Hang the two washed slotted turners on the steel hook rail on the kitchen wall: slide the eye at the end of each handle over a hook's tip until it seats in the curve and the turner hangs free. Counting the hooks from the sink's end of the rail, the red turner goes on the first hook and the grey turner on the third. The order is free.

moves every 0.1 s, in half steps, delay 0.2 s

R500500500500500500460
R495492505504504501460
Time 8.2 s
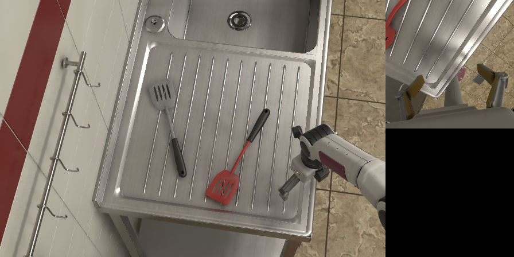C565 R563924409500600500581500558144

R487478514508512499460
R477464526514520499500
R467456537521528498460
R461460546525534496460
R456468551527536497460
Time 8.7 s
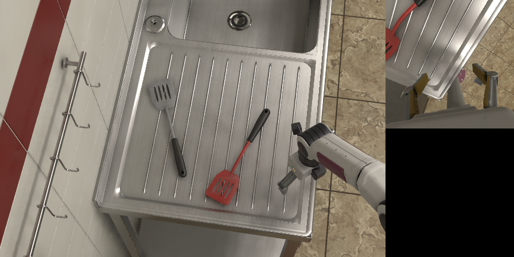C565 R560920412501600505585497552111

R453478555527538499460
R453486557527538499460
R451494558526538501470
R453500558528536501500
R453504558528536501500
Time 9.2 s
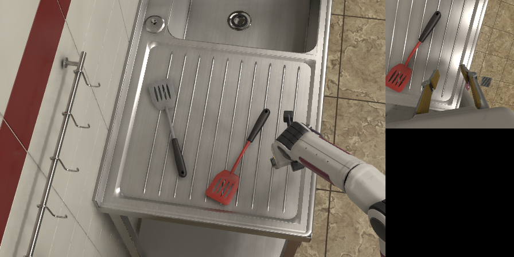C565 R551915423507597523596487525064

R453504557530536503500
R453504557530536503500
R456506553532536504500
R458508551532534504500
R460512550532534504500
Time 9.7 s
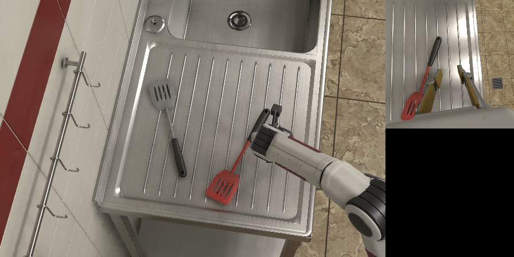C565 R541915435515590540599486495046

R463516548532534504500
R464522544531534506500
R469524539530530505500
R474526532526526505500
R482522523520520502500
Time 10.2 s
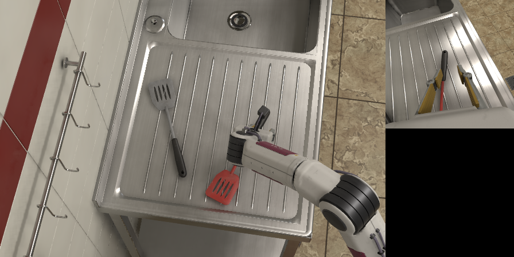C565 R533918446525580554594493467046

R487516514516514501500
R492508509510508502500
R495506503
hold
hold
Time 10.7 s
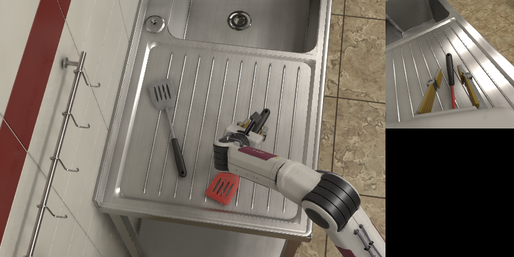C565 R529922450531573561589500455046

hold
R500516500
R498534500
R498544500
R498542500
R498530500
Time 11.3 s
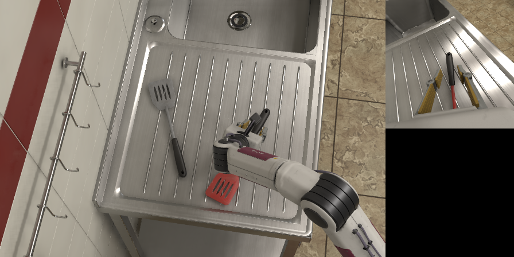C565 R529925450531573561589500455046

R498522500
hold
hold
hold
R500500500500500500460
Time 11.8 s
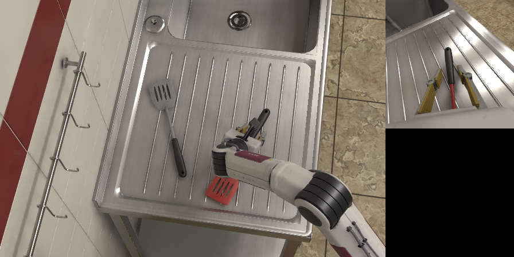C565 R528931450531573561589500455046

R500500500500500500460
R500500500500500500490
R500500500500500500460
R500500500500500500473
hold
hold
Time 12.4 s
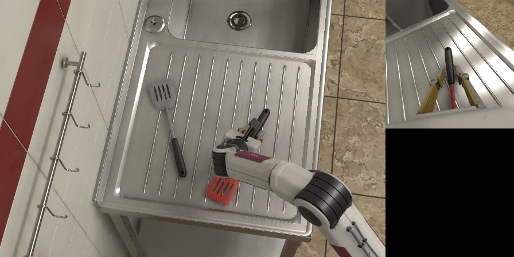C565 R528931450531573561589500455036

hold
hold
hold
R492486497500496500500
R483470495500494500500
R469446490500488502500
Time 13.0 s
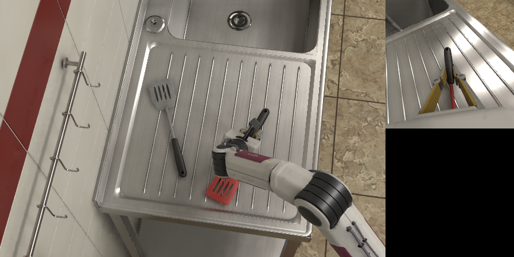C565 R528931450531573561589500455021

R460428487499484504500
R449406481501478504500
R439392477501474504500
R436382474501472506500
R436380472501472506500
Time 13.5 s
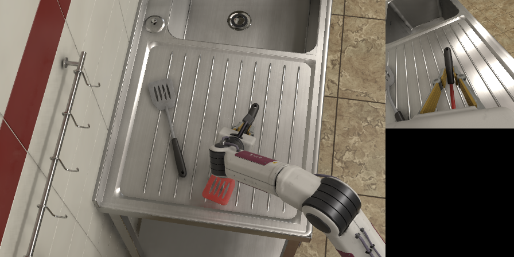C565 R521917447522573564594502466021

R436378470501470506500
R436380470503470507500
R437378468503470507500
R437378468505470507500
R439378467504470509500
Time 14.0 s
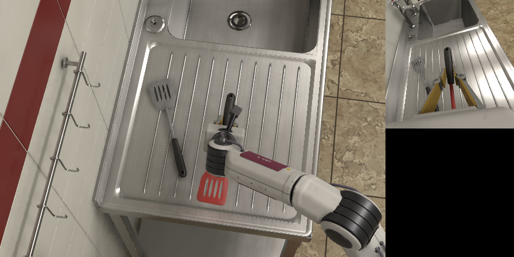C565 R507891441504573568599506487021

R441378465504468509500
R442378463506468509500
R442378461506468509500
R442378459506468509500
R442378459508468510500
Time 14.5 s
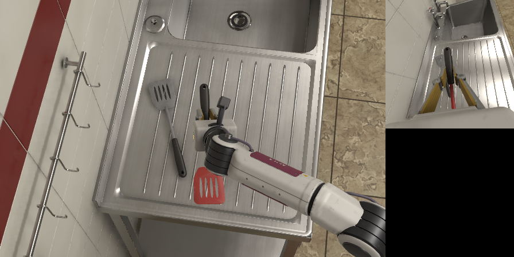C565 R494865434484570569599512510021

R445378457508466510500
R443380455510466510500
R443378453510466512500
R443380453510466512500
R446380452512464512500
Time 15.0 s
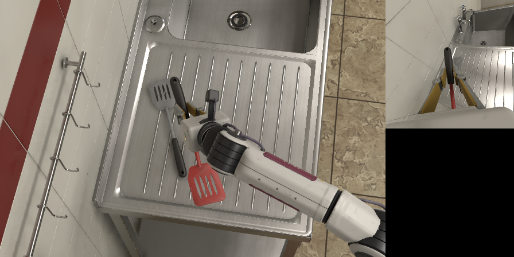C565 R481839424463564567592517535021

R444380449512464512500
R442380449514464515500
R440386450514464515500
R443402455514466515500
R448420464512470512500
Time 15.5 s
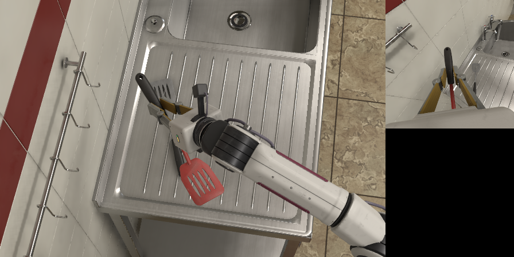C565 R469813414441554560578521559020

R458444474508478510500
R468462484507484507500
R483480491
R492492497
hold
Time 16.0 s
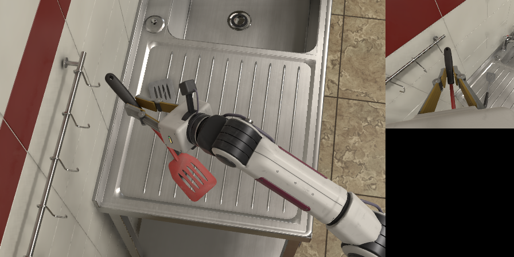C565 R459799407427546551565521573020

hold
R490504500
R479508502
R473510501
R477510502
R484508501
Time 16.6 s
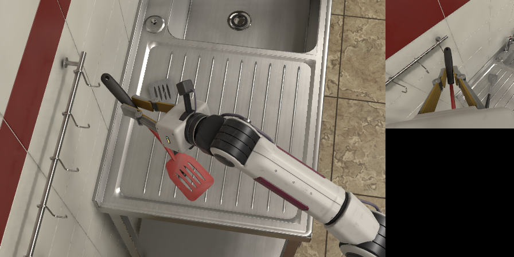C565 R457799407426545551564521574020

R489510502
R494508499
R496510499
R498512500
R498512500498500500500
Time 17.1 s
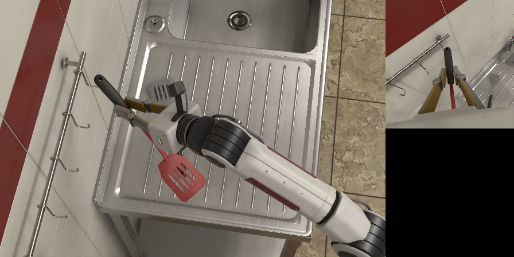C565 R454801407426545551564521574020

R496514499
R496518499498502500500
R496520499498502500500
R496518499498502500500
R496514499
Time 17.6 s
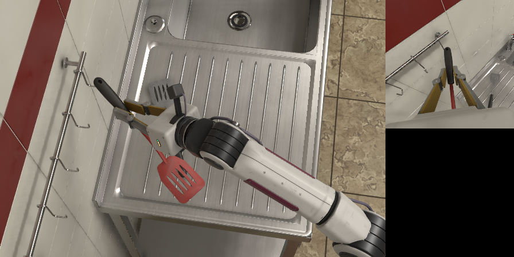C565 R453804407427545551564521574020

R498508500498500500500
hold
hold
hold
R500508502504500509500
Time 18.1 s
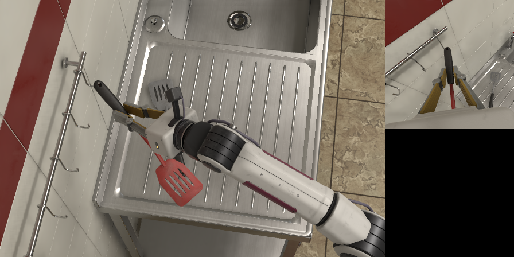C565 R453806407427546551565522573020

R499518504509498520500
R499526506513494529500
R497530508514492533500
R495532507516492535500
R492532509516492537500
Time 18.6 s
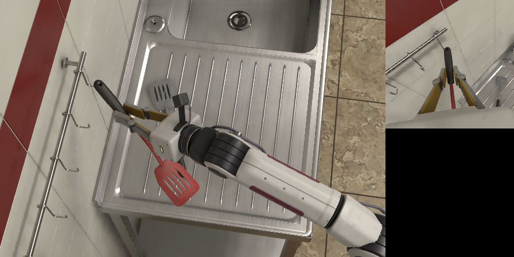C565 R452809408421534551560526575020

R492530509516490537500
R491524506514490533500
R491520506513492527500
R493518507512492523500
R492516509513494521500
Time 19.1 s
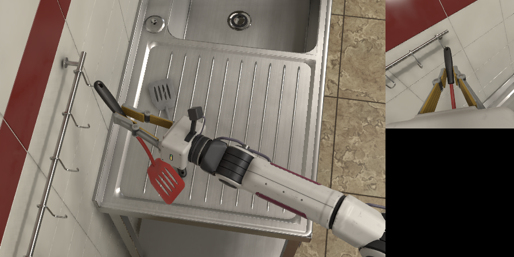C565 R450816410413506548548531582020

R490516508513492521500
R490516510513494521500
R490514510513492521500
R490514510513492521500
R488514510514492521500
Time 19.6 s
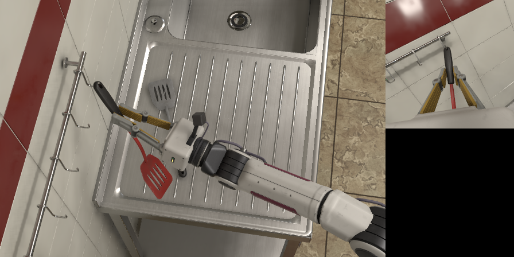C565 R449819412411488543539529587020

R488514512516492521500
R488514512516492521500
R488514512514492521500
R486512512514494521500
R485510514516494521500
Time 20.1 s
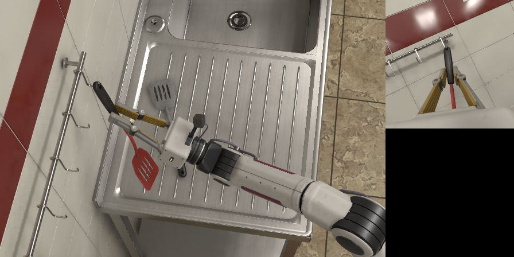C565 R446822414412470536529524593020

R485510514516494521500
R485510514518494522500
R485510514518494522500
R483510515518494522500
R483508515518494522500
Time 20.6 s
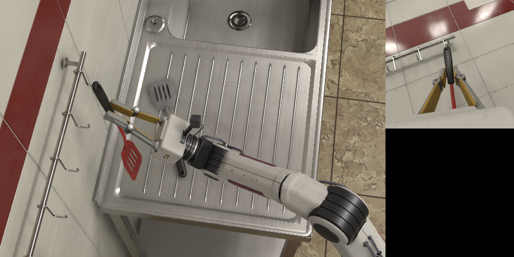C565 R443824417416452527521517596020

R481508517521496520500
R478508520526496523500
R476508522526498523500
R483508515519498516500
hold
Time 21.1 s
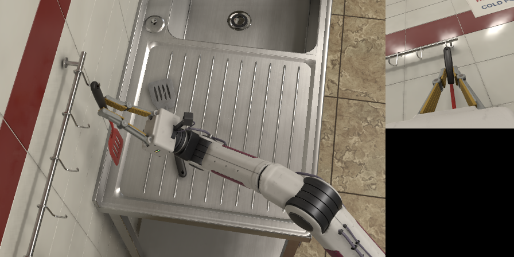C565 R439826421424436515516504599020

hold
hold
hold
R500500500500500500525
hold
hold
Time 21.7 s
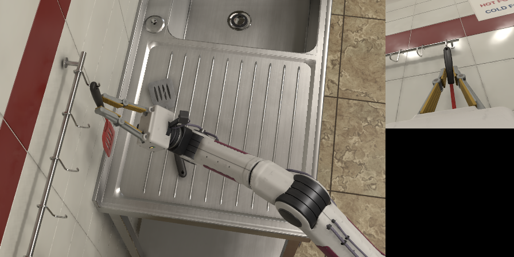C565 R437827422428432510515498599020

hold
hold
hold
R504500499
R515500497
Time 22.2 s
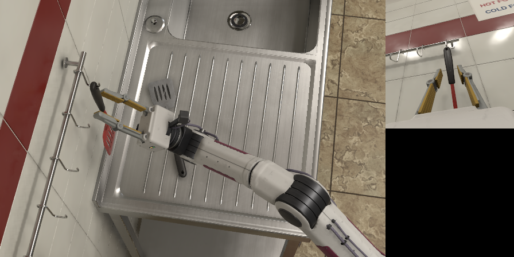C565 R437827422428432510515498599046

R531500496
R552500491
R567500490
R569500488
R557500490
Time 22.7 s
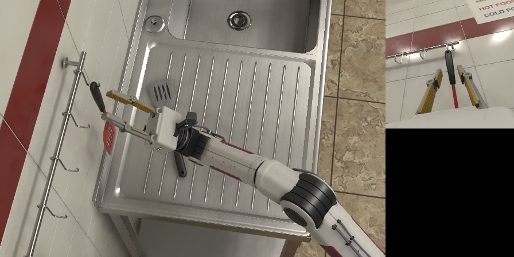C565 R443827421428432510516498599046

R536498494
hold
hold
R500500500
hold
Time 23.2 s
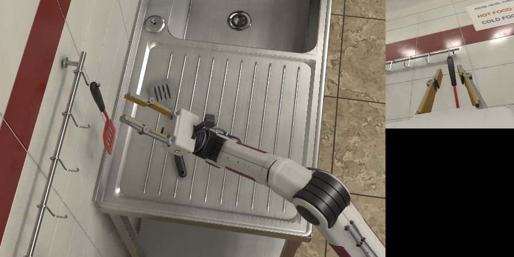C565 R452827420427432510516498599046

R501504504500500498460
R509518516497498491460
R517534531495498481460
R522554547493496470500
R522568557493494462468
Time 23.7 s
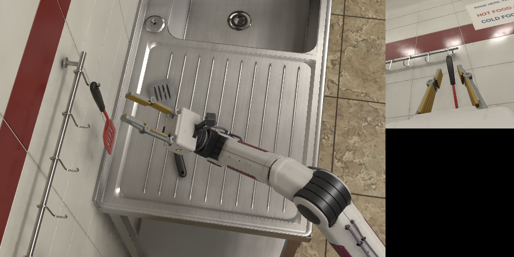C565 R453828421426434510515499599042

R519576562491492458500
R513580561490494455500
R509582561490494453500
R508584558490496453500
R508586556490496453500
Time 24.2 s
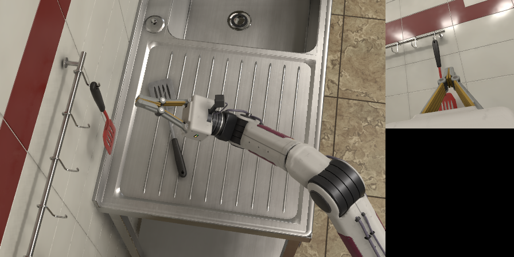C565 R457842432411455510511501599000

R506588554490498453500
R507588552490498453500
R507590550490500453500
R508592548490502453500
R510594547492504454500
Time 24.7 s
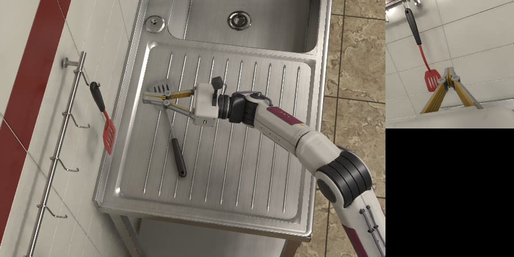C565 R458860444401488509509505600000

R510596547492504454500
R508600544492506454500
R506604544492508454500
R503606541494510454500
R501610541496510455500
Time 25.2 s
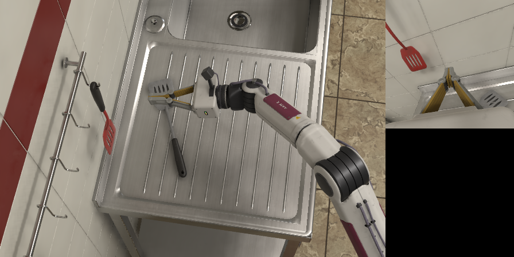C565 R460883455404525511513508599000

R497614538496512457500
R494620535498514457500
R492620531498516457500
R493608527501514464500
R494588521501512470500
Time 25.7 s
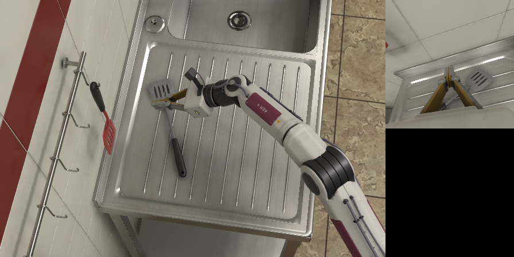C565 R460908463418555516523506597000

R495564515502510480500
R497542508501506486500
R497522504501504492500
hold
hold
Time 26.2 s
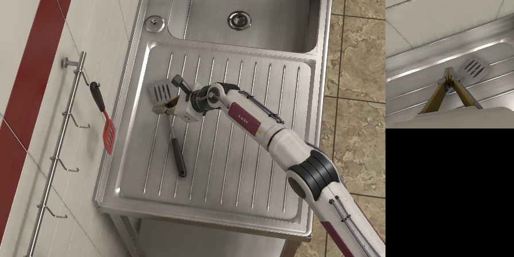C565 R459924467431569522531501595000

hold
R502518500
R502534500
R500542498
R504534501
